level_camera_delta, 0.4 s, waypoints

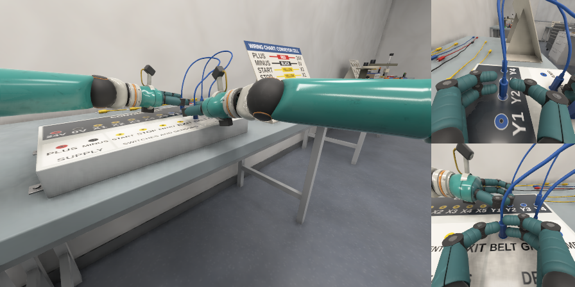R -57 110 497, -63 24 74, 76 -3 65, 5, tips 0 -13 130, 12 7 130, -12 11 132. L -103 103 594, 72 20 67, 68 -1 -73, 18, tips 0 18 130, 12 -17 131, -12 -16 131. Base. Head 0 23. Camera 984, 0 39 92, 100 0 0

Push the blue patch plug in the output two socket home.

R500502500500500500495t500519485i500487491m500482488 L500501500500500500494t500494500i500505500m500505500
